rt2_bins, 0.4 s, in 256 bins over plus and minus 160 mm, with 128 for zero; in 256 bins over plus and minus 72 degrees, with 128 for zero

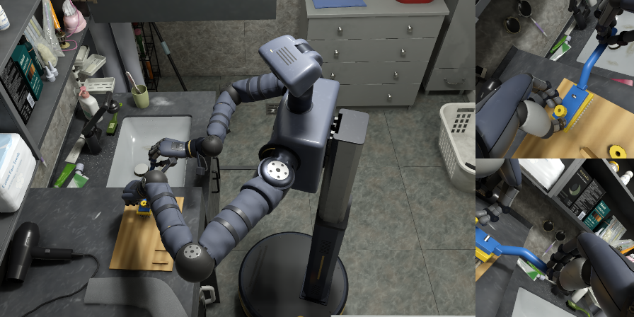R 518 117 1098, 63 14 -77, 73 23 64, 0, tips 15 41 123, 21 55 125, 4 55 125, -13 56 121, -28 59 109. L 492 276 1093, 0 0 -100, -97 22 0, 23, tips 15 -27 125, 24 -65 125, 7 -66 125, -10 -40 66, -21 -39 60. Base. Camera -105 979 2323, 22 -60 -77, -95 -30 -3

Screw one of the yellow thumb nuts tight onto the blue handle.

0 128 128 128 128 128 128 244 128 128 128 128 129 127 128 128 128 128 128 128 128 128 128 128 128 127 128 128 155 194 128 128 128 128 128 128 128 128 128 128 128 128 128 128 128 128 128 128
